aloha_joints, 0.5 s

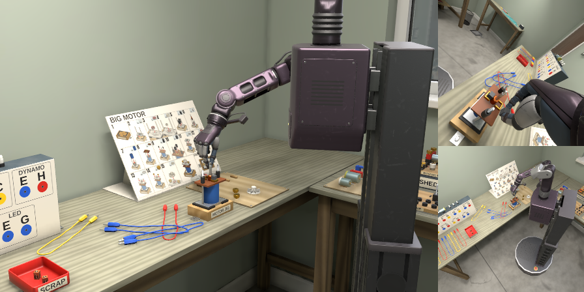R joints 64 87 -89 109 112 -40 -57, 376 -309 152, 0 -1 -100, 49 87 -1, 2, tips 13 29 104, 14 48 105, 6 38 53, -9 35 47, -18 35 43. Torso joints 750. Base. Camera 84 1118 599, 17 -95 -26, -98 -18 0
[1.109, 1.515, -1.558, 1.907, 1.957, -0.698, -0.990, 0.02, 0.013, 0.029, 0.104, 0.014, 0.048, 0.105, 0.006, 0.038, 0.053, -0.009, 0.035, 0.047, -0.018, 0.035, 0.043, 0.750, 0.000, 0.000, 0.000]

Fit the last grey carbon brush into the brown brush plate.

[1.112, 1.494, -1.550, 1.979, 1.849, -0.664, -0.825, 0.01, 0.014, 0.039, 0.100, 0.015, 0.038, 0.101, 0.006, 0.038, 0.053, -0.009, 0.035, 0.047, -0.018, 0.035, 0.043, 0.750, 0.000, 0.000, 0.000]
